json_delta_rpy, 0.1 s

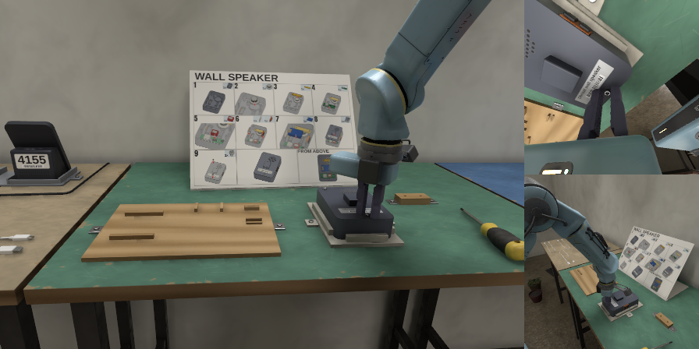R 505 -100 860, 0 -1 -100, -86 -51 0, 13. Base. Camera 79 264 1091, 89 -34 -31, -35 -94 3

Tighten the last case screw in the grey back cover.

{"arm": {"position": {"x": 1.5, "y": -0.2, "z": 0.0}, "rotation": {"roll": 0.2, "pitch": 0.1, "yaw": 11.3}}}
